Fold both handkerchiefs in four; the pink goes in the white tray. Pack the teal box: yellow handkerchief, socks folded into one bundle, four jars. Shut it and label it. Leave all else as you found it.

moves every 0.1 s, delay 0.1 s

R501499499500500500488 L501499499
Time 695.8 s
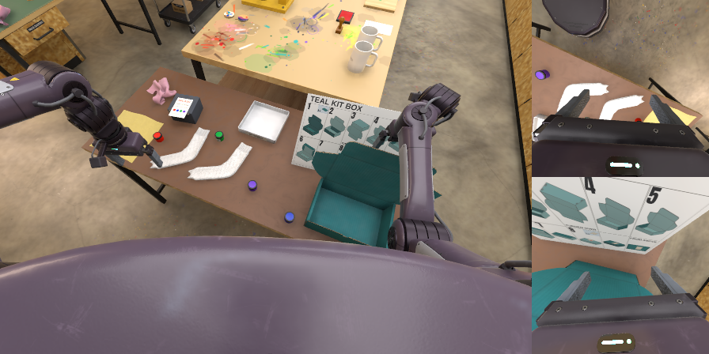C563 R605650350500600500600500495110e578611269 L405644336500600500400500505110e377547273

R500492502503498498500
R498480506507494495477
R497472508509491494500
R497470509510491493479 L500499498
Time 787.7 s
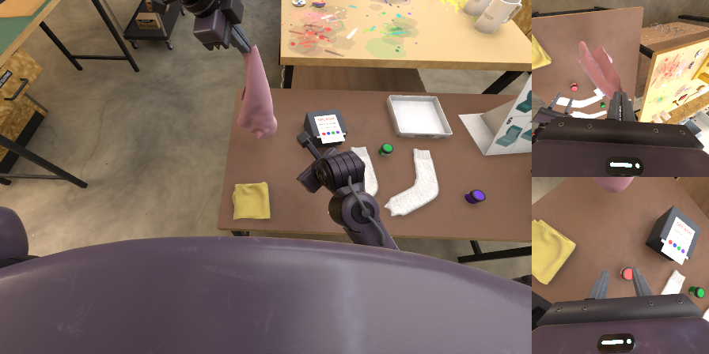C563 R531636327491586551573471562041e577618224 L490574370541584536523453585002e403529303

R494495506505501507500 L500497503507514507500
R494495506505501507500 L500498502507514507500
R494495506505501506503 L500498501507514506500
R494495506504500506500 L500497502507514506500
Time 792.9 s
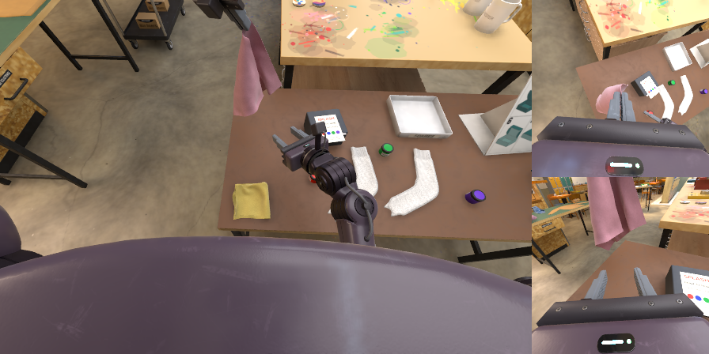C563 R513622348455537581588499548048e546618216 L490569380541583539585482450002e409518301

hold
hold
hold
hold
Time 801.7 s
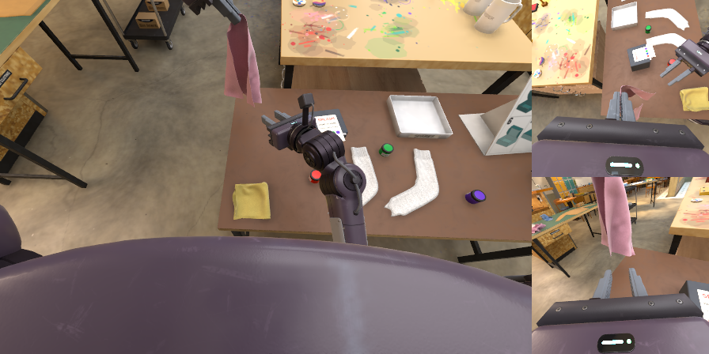C563 R502612358450539578586509550024e547621233 L486568387559579518490529405002e412515302

R483484513497498503500e492498528
R490489508
R497496502
hold
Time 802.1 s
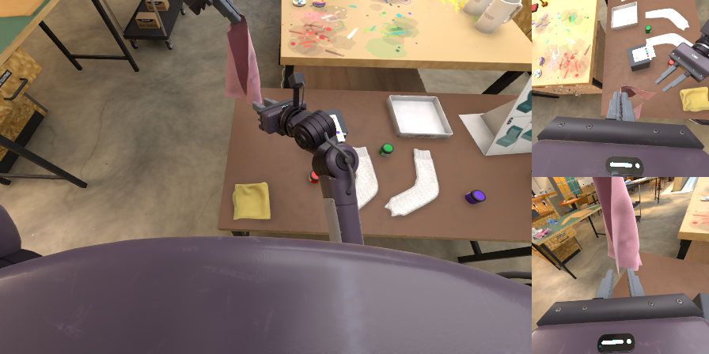C563 R497608362448540576585513552024e545621240 L486569387559579518490529405002e412515302

hold
hold
hold
hold
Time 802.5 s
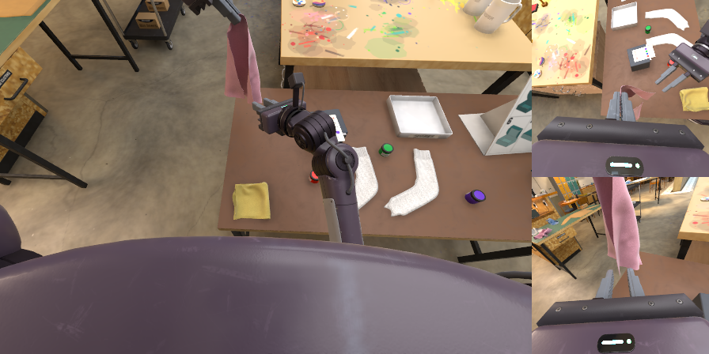C563 R497608362448540576585513552024e545621240 L486569387559579518490529405002e412515302

hold
hold
hold
hold
hold
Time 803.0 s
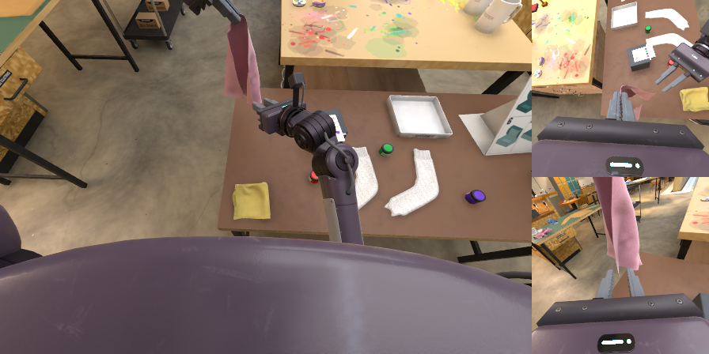C563 R497608362448540576585513552024e545621240 L486569387559579518490529405002e412515302

R498502502
R495505506
R493506508
R493506508e507500512
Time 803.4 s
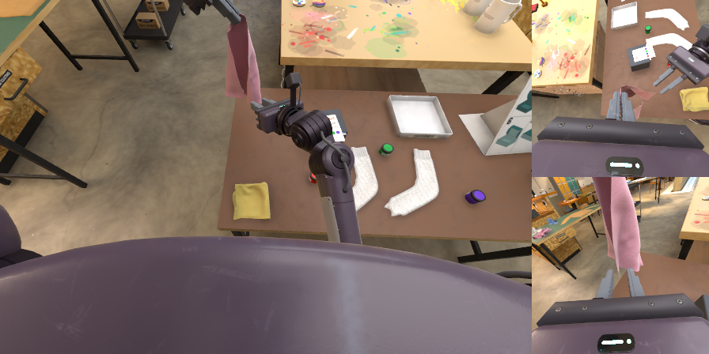C563 R495610365448540575585513552024e545620242 L486569387559579518490529405002e412515302

R493505508e511500513
R494505508e509500513
R494506508
R494505507
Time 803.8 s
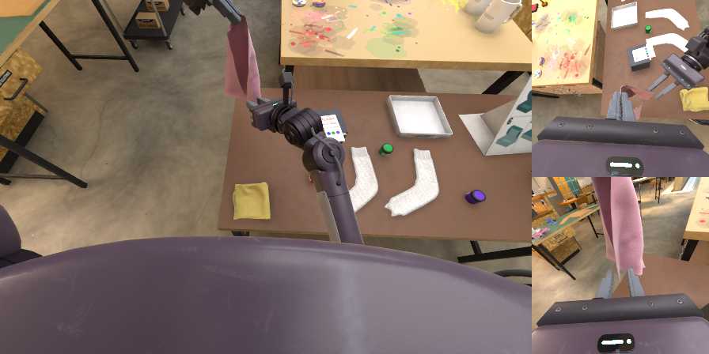C563 R491613369448540576585513552024e548620247 L486569387559579518490529405002e412515302

R496503504
hold
R501499498
hold
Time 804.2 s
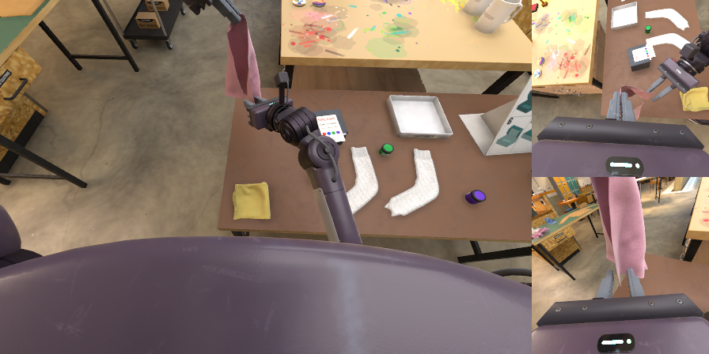C563 R490614370448540576585513552024e548620248 L486569387559579518490529405002e412515302

hold
hold
hold
R501499499500500500476
hold
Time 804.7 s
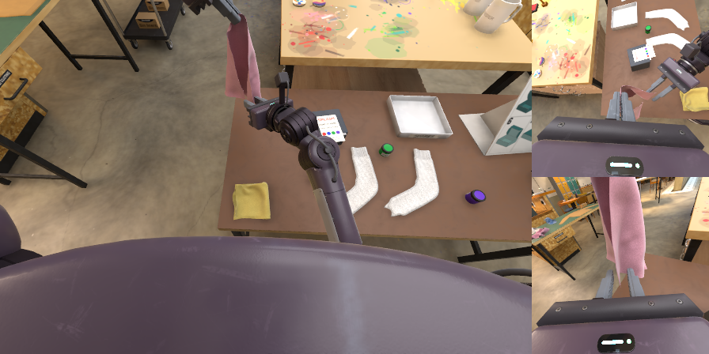C563 R490614370448540576585513552024e548620248 L486569387559579518490529405002e412515302

hold
hold
hold
hold
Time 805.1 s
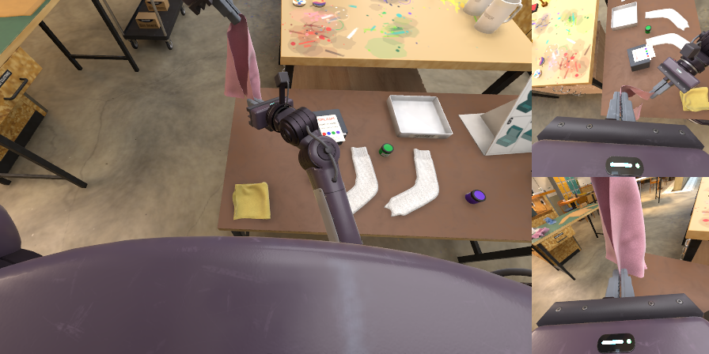C563 R490614370448540576585513552002e548620248 L486569387559579518490529405002e412515302

hold
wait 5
R501499499e512500507
Re529500515
R501499499e539497520
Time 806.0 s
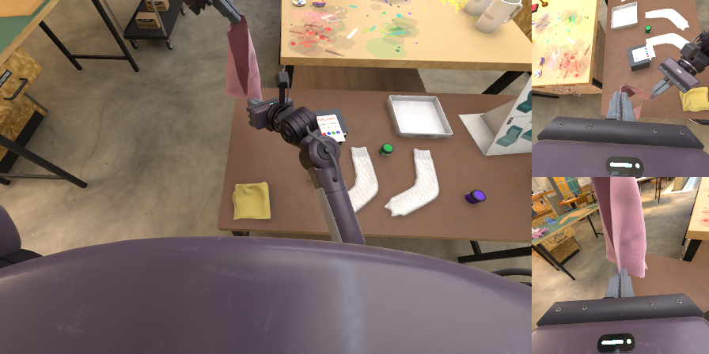C563 R490614370448540576585513551002e554620250 L486568387559579518490529405002e413515302

Re541494522
Re540490523
Re538487524
Re536484524
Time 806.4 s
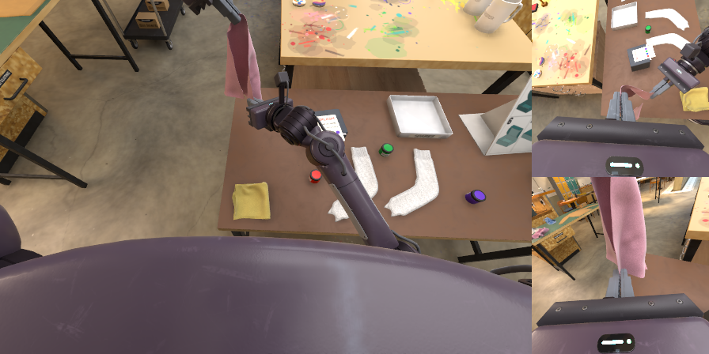C563 R490614370448540576585513551002e572616260 L486569387559579518490529405002e412515302

Re533481524
Re530479524
Re527477524
Re525475524
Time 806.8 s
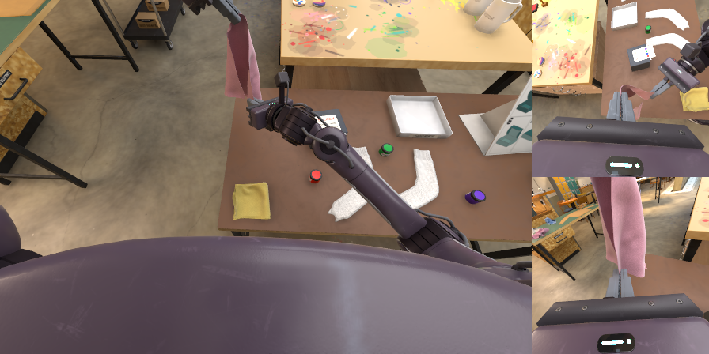C563 R490614370448540576585513551002e586607269 L486569387559579518490529405002e412515302

Re522473524
Re519472523
Re516471522
Re513471521
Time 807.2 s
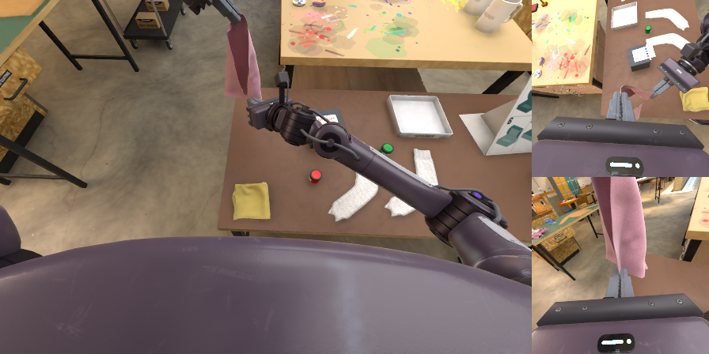C563 R490614370448540576585513551002e595595279 L486568387559579518490529405002e412515301

Re510470520
Re508470520
Re506469519
Re503469518
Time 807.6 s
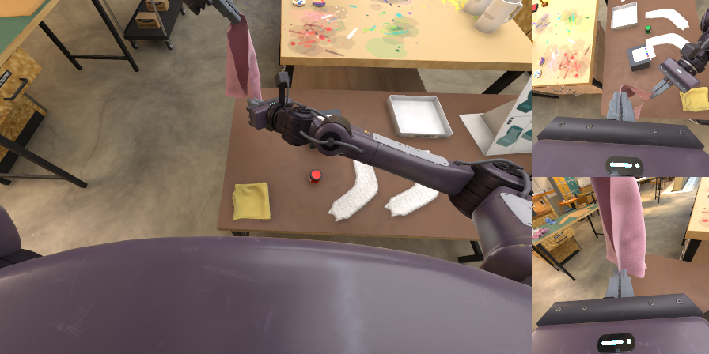C563 R490614370448540576585513551002e599582287 L486568387559579518490529405002e412515301

Re501468518
Re499468517
Re497468516
Re494469515
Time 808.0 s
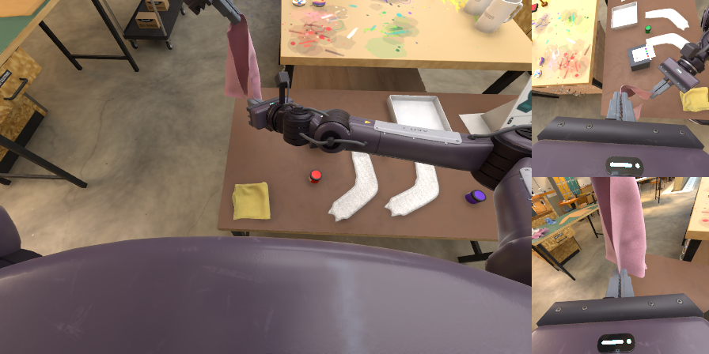C563 R490614370448540576585513552002e599568294 L486568387559579518490529405002e412515301

R503498497500499498500e497473510 L499501495
R509495494500497493500e504477503 L498503490499498499500
R513493491500495490500e508482498 L497505487498497498500
R514493490499494489500 L497506486498497498500
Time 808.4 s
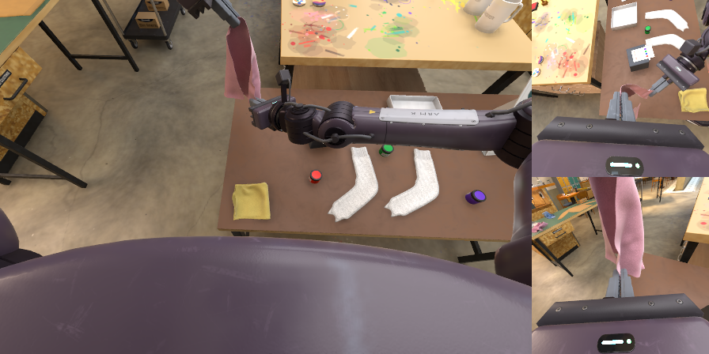C563 R494612368448544574583506555002e601557296 L485570383559578518493527404002e408516300

R514493491499494489500 L497505487498497498500
R514493492500494489500 L497505487498496498500e489504494
R514493492500495489500 L497506487498496498500e489504494
R514492491500495489500 L497506486498497498500
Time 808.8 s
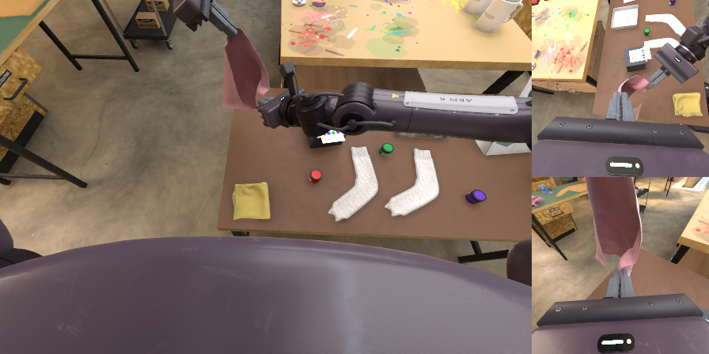C563 R500609364450553569578493562002e605551293 L483573378561577519499525403002e402518296

R514492491500495490500 L497506486498497498500
R514493491499494490500 L497506486498497497500
R514493491499494489500 L496506487498497498500
R514493491500494489500 L496506487498497498500
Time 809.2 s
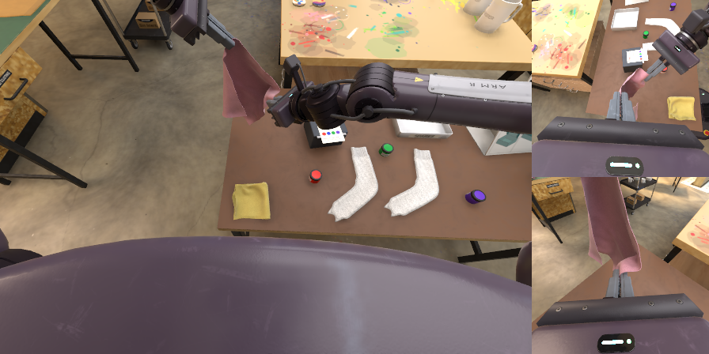C563 R506606361454561564570481569002e608545291 L481576373562576520505522402002e396521293

R514493491500495489500e501484498 L497506487498497498500
R514493491499495489500 L497505486498497498500
R512494491499495489500 L497506486499497498500
R510494490500494489500 L497509485
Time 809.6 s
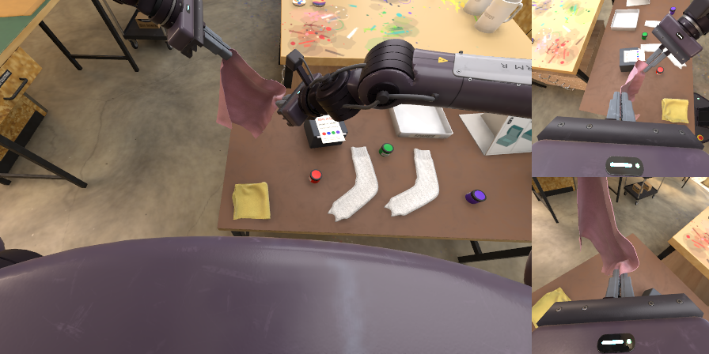C563 R512603357459569560561471574002e609538289 L480579368564574521510519402002e391525289

R508495489500494489500 L498510484
R508494489500495489500 L498511483500500499500
R508494489500495489500 L498511483
R508495489499495489500 L497511483
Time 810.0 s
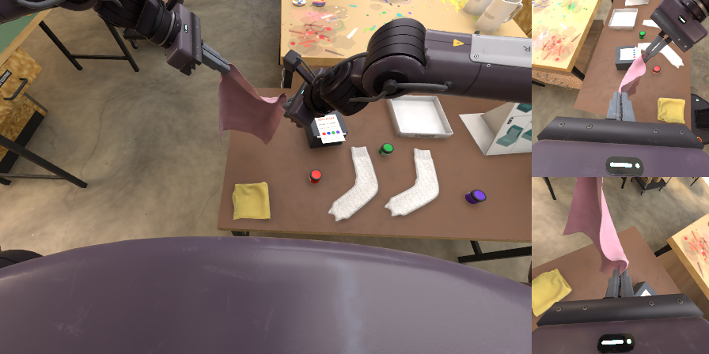C563 R515601353466575557548462579002e608533289 L479584361564573521511519402002e386528285

R508495489499494490500 L497510484
R508494489500494490500 L498510484500500499500
R509494489500495489500e494487502 L498511484
R509494489500495489500e492485502 L498511483
